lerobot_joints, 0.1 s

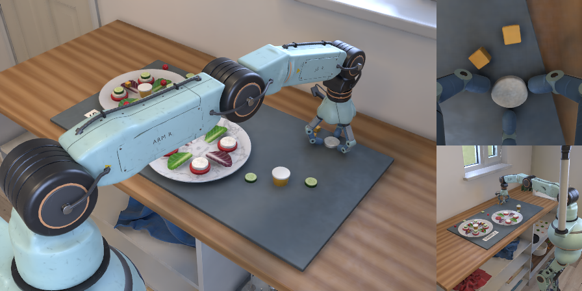R joints 11 75 25 1 72 40, 698 -134 15, 3 -1 -100, 63 -78 2, 48, tips 0 -32 133, 28 16 134, -28 16 133. Torso joints 303. Base. Camera -267 -574 829, 59 51 -63, 65 -76 -2
{"j1.pos": 10.6, "j2.pos": 74.9, "j3.pos": 25.2, "j4.pos": 1.0, "j5.pos": 72.5, "j6.pos": 40.1, "grip.pos": 34, "thumb_x.pos": 0.0, "thumb_y.pos": -32.3, "thumb_z.pos": 133.2, "index_x.pos": 27.6, "index_y.pos": 16.1, "index_z.pos": 133.5, "middle_x.pos": -27.8, "middle_y.pos": 16.0, "middle_z.pos": 133.4, "t1.pos": 302.8, "forward.pos": 0.0, "left.pos": 0.0, "turn_left.pos": 0.0}

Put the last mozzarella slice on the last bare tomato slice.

{"j1.pos": 10.6, "j2.pos": 75.1, "j3.pos": 25.2, "j4.pos": 1.0, "j5.pos": 72.2, "j6.pos": 40.1, "grip.pos": 34, "thumb_x.pos": 0.0, "thumb_y.pos": -31.6, "thumb_z.pos": 133.3, "index_x.pos": 27.9, "index_y.pos": 16.2, "index_z.pos": 133.6, "middle_x.pos": -28.1, "middle_y.pos": 16.1, "middle_z.pos": 133.5, "t1.pos": 302.9, "forward.pos": -0.1, "left.pos": -0.2, "turn_left.pos": 0.0}
